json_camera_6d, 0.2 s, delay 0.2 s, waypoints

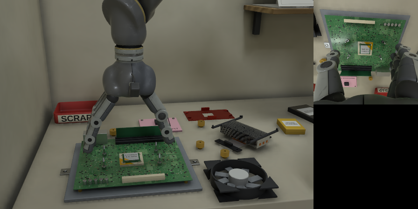R -61 72 737, -2 94 33, -99 3 -13, 152, tips 0 -90 177, 30 92 178, 0 86 179, -30 92 178. Base. Camera 398, 0 -94 -34
{"arm": {"position": [-0.061, 0.072, 0.737], "rotation": [0.136, 0.327, -0.935, -0.990, 0.028, -0.135], "gripper": 0.152, "thumb": [0.000, -0.090, 0.177], "index": [0.030, 0.092, 0.178], "middle": [0.000, 0.086, 0.179], "ring": [-0.030, 0.092, 0.178]}, "base": [0.000, 0.000, 0.000]}

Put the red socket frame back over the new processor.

{"arm": {"position": [-0.060, 0.060, 0.734], "rotation": [0.137, 0.339, -0.931, -0.990, 0.028, -0.135], "gripper": 0.139, "thumb": [0.000, -0.081, 0.175], "index": [0.030, 0.079, 0.178], "middle": [0.000, 0.078, 0.178], "ring": [-0.030, 0.079, 0.178]}, "base": [0.000, 0.000, 0.001]}
